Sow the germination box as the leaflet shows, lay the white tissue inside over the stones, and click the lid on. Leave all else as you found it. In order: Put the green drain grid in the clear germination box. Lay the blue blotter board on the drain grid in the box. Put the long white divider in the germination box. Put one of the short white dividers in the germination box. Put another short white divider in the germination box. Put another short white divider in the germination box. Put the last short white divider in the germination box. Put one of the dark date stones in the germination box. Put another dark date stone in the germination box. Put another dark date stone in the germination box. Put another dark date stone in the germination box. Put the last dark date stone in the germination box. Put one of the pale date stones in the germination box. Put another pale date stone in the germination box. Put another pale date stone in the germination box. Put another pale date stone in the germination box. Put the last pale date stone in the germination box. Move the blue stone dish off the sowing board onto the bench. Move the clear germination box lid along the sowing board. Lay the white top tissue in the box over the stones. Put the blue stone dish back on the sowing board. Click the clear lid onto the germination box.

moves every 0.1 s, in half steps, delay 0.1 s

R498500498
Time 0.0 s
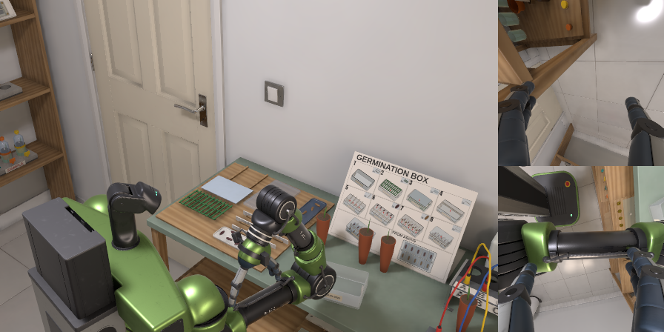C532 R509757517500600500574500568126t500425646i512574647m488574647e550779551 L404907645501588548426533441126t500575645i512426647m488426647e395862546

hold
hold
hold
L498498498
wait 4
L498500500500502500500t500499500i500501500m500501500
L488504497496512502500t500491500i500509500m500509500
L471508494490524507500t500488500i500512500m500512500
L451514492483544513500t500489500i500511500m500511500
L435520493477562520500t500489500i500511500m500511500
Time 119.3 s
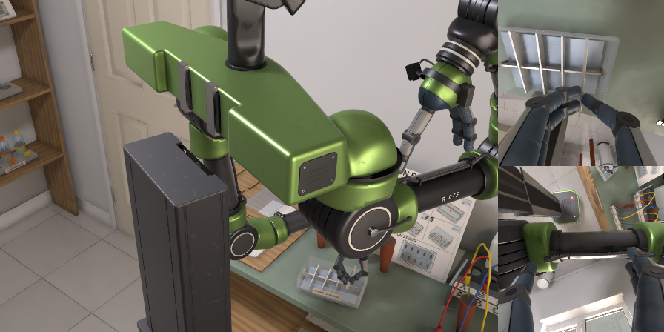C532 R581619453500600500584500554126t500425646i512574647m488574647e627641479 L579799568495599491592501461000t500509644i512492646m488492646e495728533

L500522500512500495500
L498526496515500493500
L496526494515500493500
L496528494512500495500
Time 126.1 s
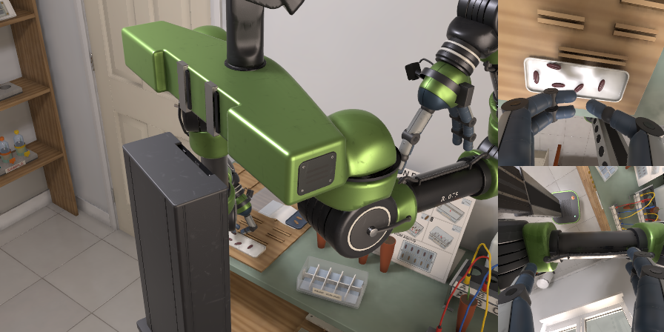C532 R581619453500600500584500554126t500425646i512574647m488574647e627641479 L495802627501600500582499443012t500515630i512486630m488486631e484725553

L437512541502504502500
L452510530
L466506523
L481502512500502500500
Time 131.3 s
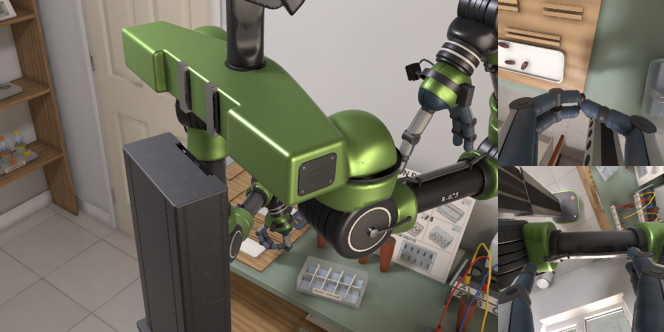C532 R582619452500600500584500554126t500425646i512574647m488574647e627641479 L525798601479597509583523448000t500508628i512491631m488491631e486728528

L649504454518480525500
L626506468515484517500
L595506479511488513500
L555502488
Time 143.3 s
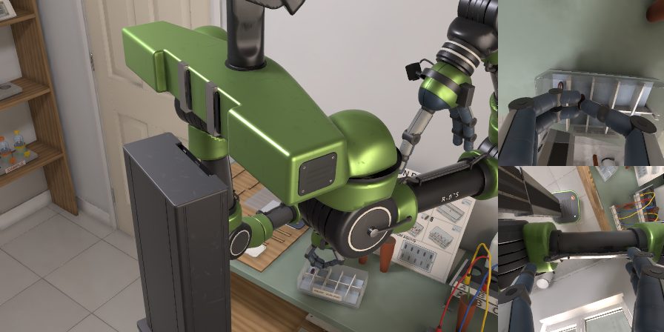C532 R582619453500600500584500554126t500425646i512574647m488574647e627641479 L563806589500600500592500461000t500509628i512491630m488491630e491728533

hold
L498502498
hold
hold
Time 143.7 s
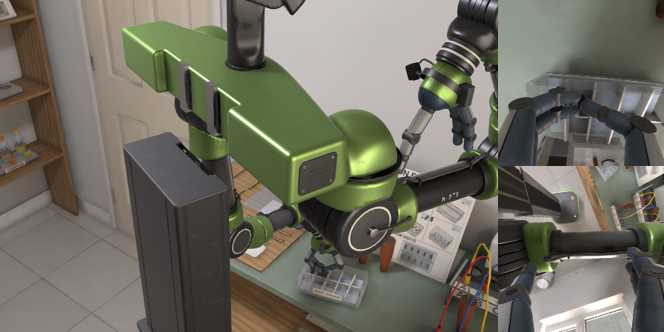C532 R582619453500600500584500554126t500425646i512574647m488574647e627641479 L563810589501600500592499461000t500509628i512491630m488491630e492728534

hold
hold
Lt500499500i500502499m500502499
Lt500499500i500501500m500501500
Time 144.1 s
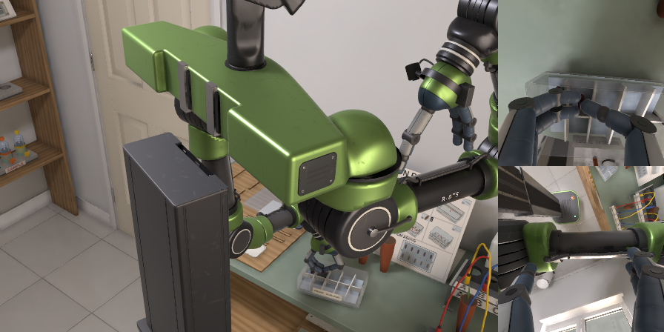C532 R582619453500600500584500554126t500425646i512574647m488574647e627641479 L563810589501600500592499461000t500509628i512491630m488491630e491728534

Lt500502500i500498500m500498500
Lt500503500i500497500m500497500
Lt500505500i500496500m500496500
Li500496500m500496500
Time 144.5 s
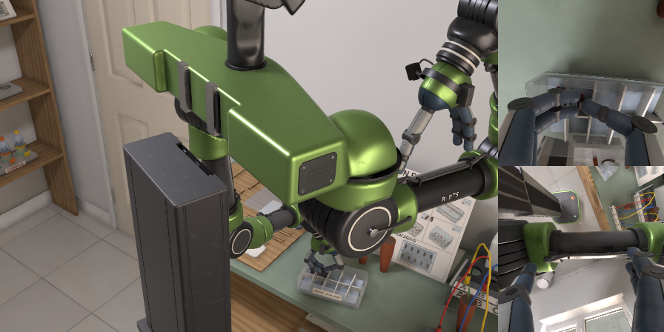C532 R582619453500600500584500554126t500425646i512574647m488574647e627641479 L563810589501600500592499461003t500510629i512490631m488490631e491728534

Lt500503501
Lt500502501
L498486500
L498464500t500501500
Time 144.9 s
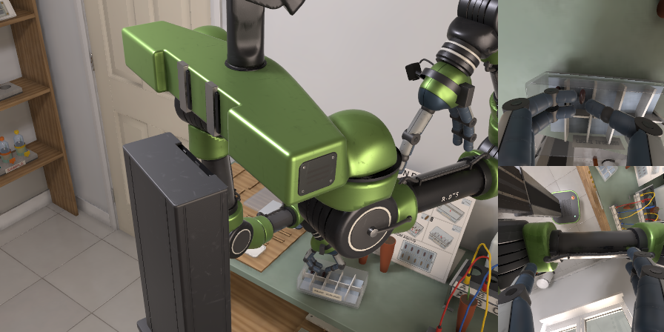C532 R582619453500600500584500554126t500425646i512574647m488574647e627641479 L563810589501600500592499461011t500514629i512486631m488486631e491728534

L478444498500508500500t500501500
L442436496500524500500
L398444500500542500500
L364462510500560500500
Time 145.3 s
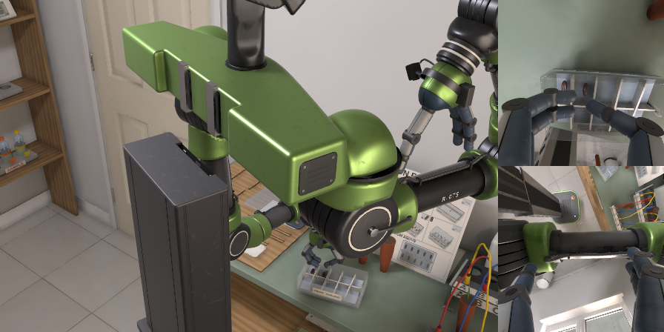C532 R582619453500600500584500554126t500425646i512574647m488574647e627641479 L560803589501600500590499457012t500515629i512486631m488486631e489728531

L346478526500574502500
L341488544500584502500
L344494558510584503500
L349498568528578502500
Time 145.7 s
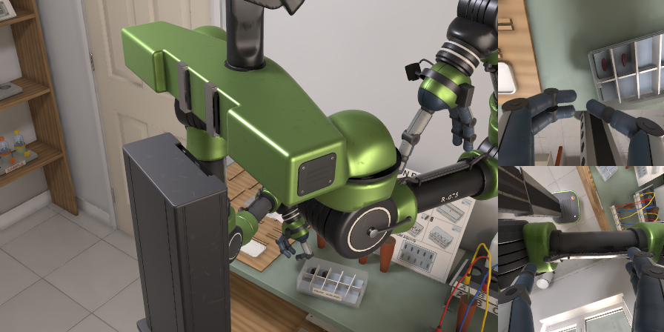C532 R581619452500600500584500554126t500425646i512574647m488574647e627641479 L537798592501600501568500427012t500515630i512486631m488486631e486728528

L351500574542578505500
L354502579547584510500
L360508587537594517500
L367514598522602524500
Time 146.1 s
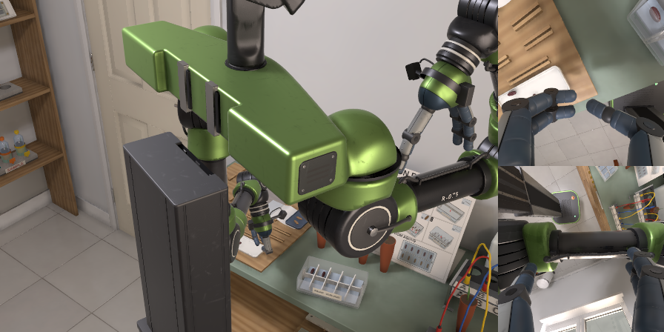C532 R582619453500600500584500554126t500425646i512574647m488574647e627641479 L512798605504598519529517406012t500515630i512486631m488486631e485728527

L382522611500602526500
L401530620480592526500
L424532612465572521500
L447526592457550515500
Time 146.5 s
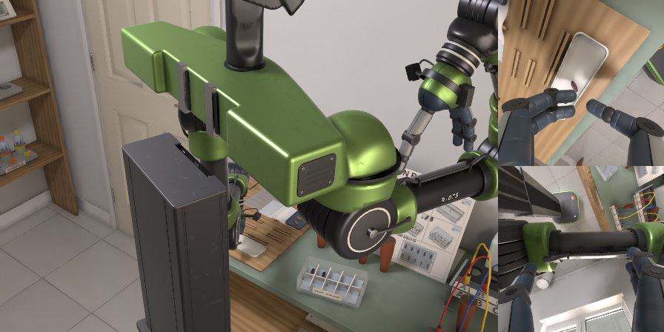C532 R581619452500600500584500554126t500425646i512574647m488574647e627641479 L493801622505597522473523407012t500515630i512486631m488486631e487727542

L467516563463528511500
L482504531
hold
L498496498498502502500
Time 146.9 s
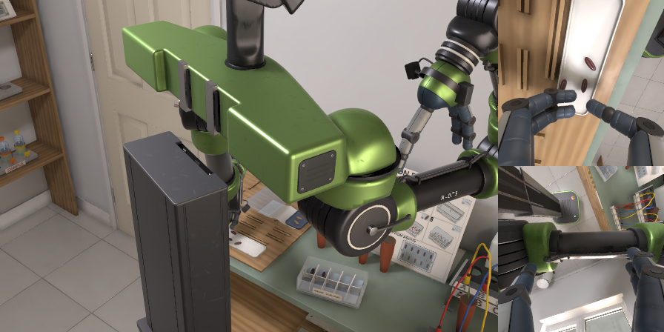C532 R581619454500600500584500554126t500425646i512574647m488574647e627641479 L486805635501600501452501412012t500515630i512486631m488486631e488719568

hold
hold
hold
hold
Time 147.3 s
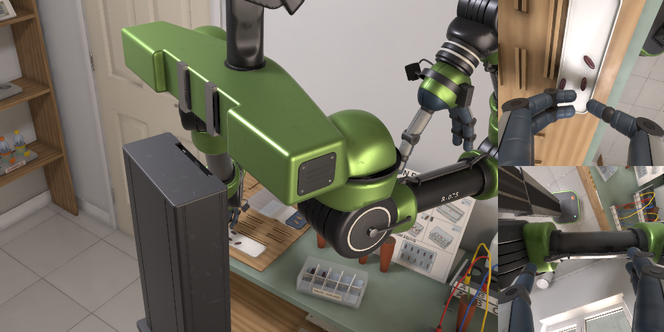C532 R581619452500600500584500554126t500425646i512574647m488574647e627641479 L485805634500600500451500413012t500515630i512486631m488486631e488718569

hold
L503512492502504500500
L509526485502508500500
L513538481500512500500
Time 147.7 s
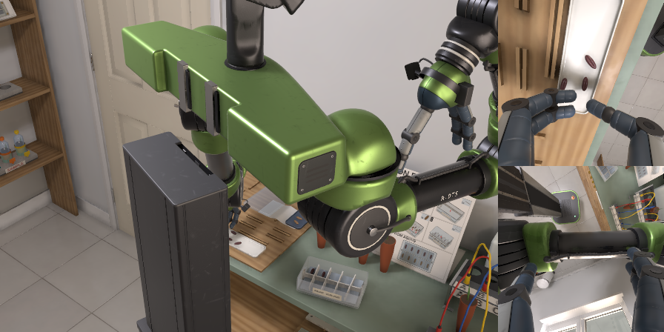C532 R581619453500600500584500554126t500425646i512574647m488574647e627641479 L486806634500600500450500413012t500515630i512486631m488486631e488718569

L513540483500510500500
L509532491
L506524498
L504516504
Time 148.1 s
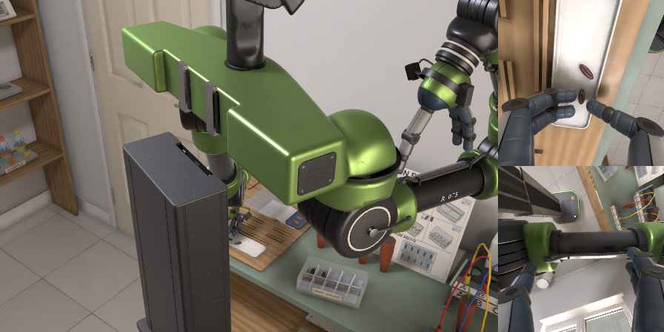C532 R581619453500600500584500554126t500425646i512574647m488574647e627641479 L487812632500600500446500416012t500515630i512486631m488486631e489718570

L504510504
hold
hold
hold
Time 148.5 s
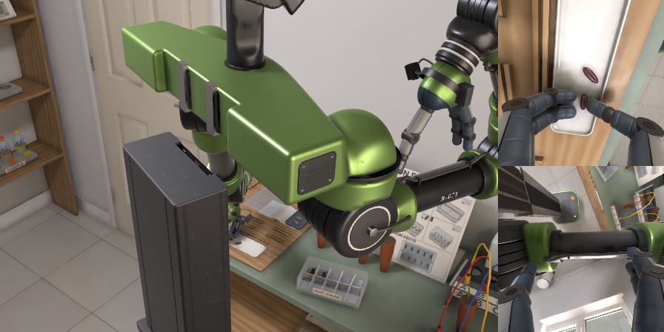C532 R581619453500600500584500554126t500425646i512574647m488574647e627641479 L488814633500600500446500416012t500515630i512486631m488488629e490716573

L500502498m500497502
hold
hold
hold
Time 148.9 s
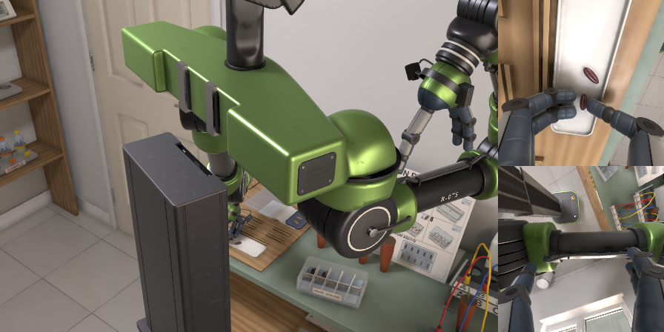C532 R581619453500600500584500554126t500425646i512574647m488574647e627641479 L488814633500600500446501416011t500515630i512486631m488488629e490716573

Lm500496503
Lt500495500i500505500m500503502
Lm500503501
Lt500495500i500505500m500504501
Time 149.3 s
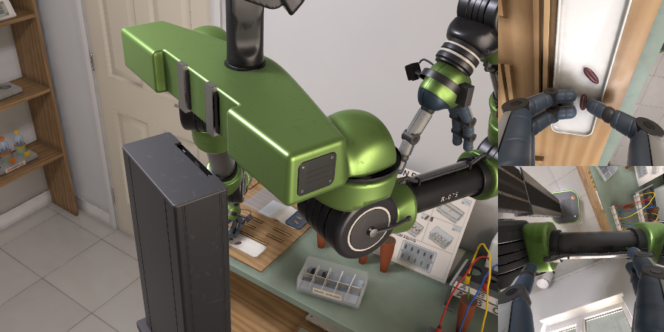C532 R581619453500600500584500554126t500425646i512574647m488574647e627641479 L488814633500600501446501416010t500515630i512486631m488488630e490716573

Lt500495500i500505500m500504501
Lt500495500i500505500m500504501
Lt500499499i500501499m500499500
Lt500498498i500502498m500501499
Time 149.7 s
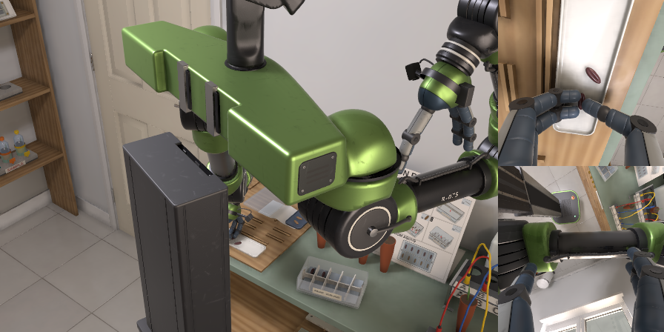C532 R582619453500600500584500554126t500425646i512574647m488574647e627641479 L489814634500600501446501416001t500509630i512491632m488491631e490716573

Lt500497497i500503497m500502498
L498498494
L498486494i500504498
L501468492502498500500m500503499
